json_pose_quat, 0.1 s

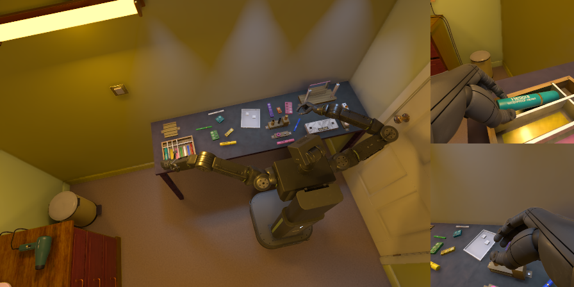R 450 -139 267, 0 82 -58, 100 0 0, 14, tips 13 26 104, 20 52 105, 5 52 106, -9 33 56, -18 33 50. L 428 753 45, 61 1 -79, 2 -100 0, 9, tips 13 -23 105, 13 -53 106, 6 -38 53, -9 -36 47, -18 -36 43. Base. Camera -326 427 1586, 46 -1 -89, -19 -98 -8
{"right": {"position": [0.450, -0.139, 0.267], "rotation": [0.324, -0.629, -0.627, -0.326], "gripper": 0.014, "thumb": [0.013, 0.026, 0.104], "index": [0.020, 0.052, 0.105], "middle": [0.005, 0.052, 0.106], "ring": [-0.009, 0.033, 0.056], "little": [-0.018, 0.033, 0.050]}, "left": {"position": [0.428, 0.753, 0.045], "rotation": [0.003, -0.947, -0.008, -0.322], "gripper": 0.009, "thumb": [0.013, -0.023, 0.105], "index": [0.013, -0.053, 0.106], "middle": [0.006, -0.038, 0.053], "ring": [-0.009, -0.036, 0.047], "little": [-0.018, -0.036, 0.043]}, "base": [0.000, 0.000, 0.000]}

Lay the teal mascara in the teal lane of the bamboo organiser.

{"left": {"gripper": 0.011, "thumb": [0.014, -0.021, 0.105], "index": [0.013, -0.054, 0.106], "middle": [0.006, -0.037, 0.053], "ring": [-0.009, -0.036, 0.046]}}
